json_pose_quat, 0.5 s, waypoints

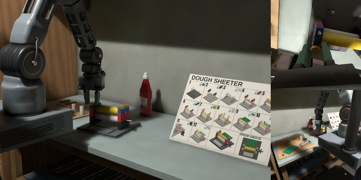R 387 26 110, 0 0 -100, 53 -85 0, 30. Base. Camera -605 -1067 483, 74 64 -22, 66 -75 0
{"arm": {"position": [0.387, 0.026, 0.110], "rotation": [0.001, 0.961, 0.276, 0.000], "gripper": 0.030}, "base": [0.000, 0.000, 0.000]}

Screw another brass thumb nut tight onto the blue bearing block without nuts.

{"arm": {"rotation": [0.001, 0.692, 0.722, 0.001]}, "base": [0.000, 0.000, 0.001]}
